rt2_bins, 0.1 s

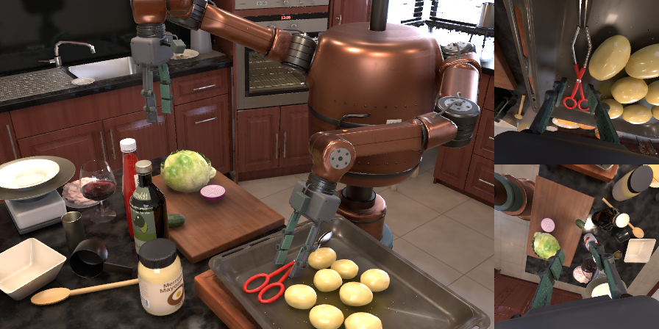R 513 -551 348, -1 0 -100, 98 -19 -1, 60. L 709 -206 74, 29 -31 -91, 73 68 0, 46. Camera 1575 -157 766, -88 -15 -46, -16 99 -1

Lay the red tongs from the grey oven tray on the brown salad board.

0 128 128 128 128 128 128 143 128 128 129 128 128 128 244
